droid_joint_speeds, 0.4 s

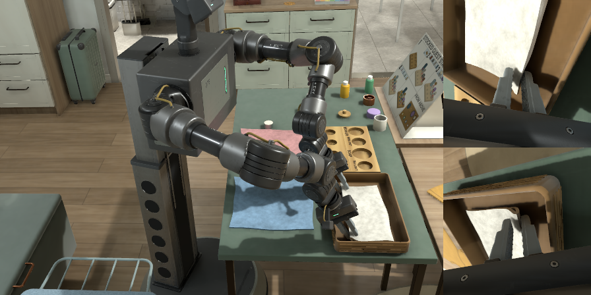R joints 95 26 -124 101 -41 -25 -128, 611 -171 29, 48 14 -87, -83 -25 -50, 14. L joints 99 -9 -127 96 -66 -21 123, 549 37 30, 48 14 -87, -83 -25 -50, 14. Torso joints 726. Base. Camera 704 -1278 1081, -34 76 -56, 93 37 -6

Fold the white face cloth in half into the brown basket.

[0.03, 0.01, 0.01, 0.03, -0.03, 0.01, 0.02, 0.76, 0.03, 0.01, 0.02, 0.03, -0.02, 0.02, 0.01, 0.76, 0.000, 0.000, 0.000, 0.000]
